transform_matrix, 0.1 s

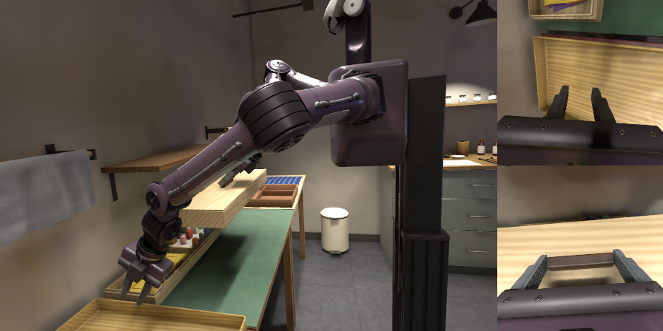R 508 -26 304, 74 0 -67, 1 -100 0, 100. L 603 415 125, 49 0 -87, -87 0 -49, 34. Base. Camera 147 925 519, 27 -95 -17, -96 -26 -7
right matrix: 0.669 0.007 0.743 0.508 0.007 -1.000 0.003 -0.026 0.743 0.004 -0.669 0.304; gripper: 0.100
left matrix: 0.001 -0.871 0.491 0.603 -1.000 0.001 0.003 0.415 -0.003 -0.491 -0.871 0.125; gripper: 0.034
base: 0.000 0.000 0.000

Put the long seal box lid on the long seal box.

right matrix: 0.668 0.007 0.744 0.514 0.006 -1.000 0.004 -0.019 0.744 0.002 -0.668 0.268; gripper: 0.090
left matrix: 0.001 -0.871 0.492 0.602 -1.000 0.001 0.003 0.415 -0.003 -0.492 -0.871 0.125
